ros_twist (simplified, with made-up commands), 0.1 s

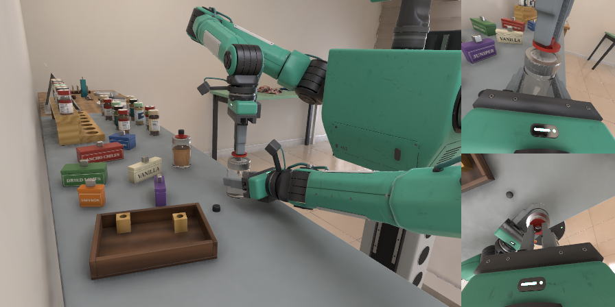R 416 -178 129, 1 0 -100, -40 -92 0, 17. L 416 -180 46, 14 -97 -21, -99 -15 0, 58. Base. Camera 857 414 355, -55 -78 -31, -82 56 3

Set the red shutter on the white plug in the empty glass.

right_twist: {linear: {x: 0.010, y: -0.003, z: -0.014}, angular: {x: 0.00, y: 0.00, z: 0.00}}
right_gripper: {position: 0.015}
left_twist: {linear: {x: 0.000, y: 0.000, z: 0.000}, angular: {x: 0.00, y: 0.00, z: 0.00}}
left_gripper: {position: 0.052}
cmd_vel: {linear: {x: 0.000, y: 0.000}, angular: {z: 0.00}}
